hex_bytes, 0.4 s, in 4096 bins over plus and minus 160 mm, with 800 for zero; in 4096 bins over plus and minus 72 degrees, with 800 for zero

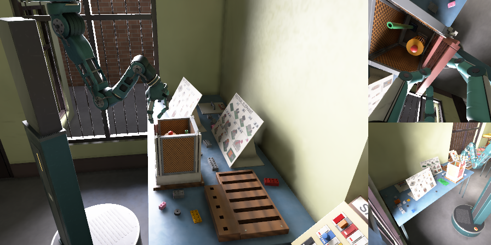R -123 477 1031, -5 100 5, -99 -4 -13, 52, tips 0 -5 152, 43 25 153, -42 24 153. Base. Camera 1565, 0 44 90, 100 1 0

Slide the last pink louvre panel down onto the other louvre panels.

81D7EAA08800800800C03800800800800800800800800800800800800
